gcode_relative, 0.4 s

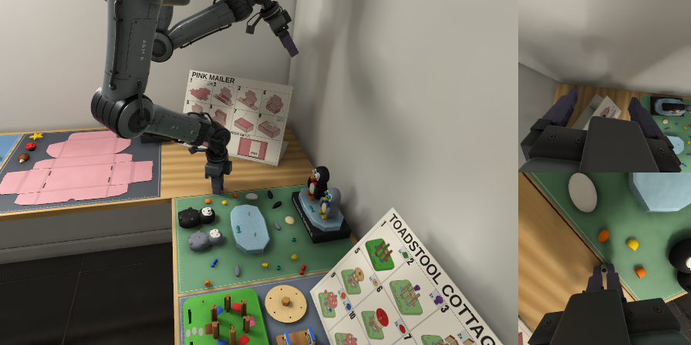R 135 -30 793, 0 0 -100, -39 -92 0, 12. L 410 252 1180, 56 0 -83, 0 -100 0, 94. Base. Camera 107 -920 1514, 15 79 -59, 99 -15 5

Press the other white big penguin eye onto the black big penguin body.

T1 G91 G1 X-0.9 Y-2.6 Z23.1 A0.0 B0.0 C-1.5 S0.3
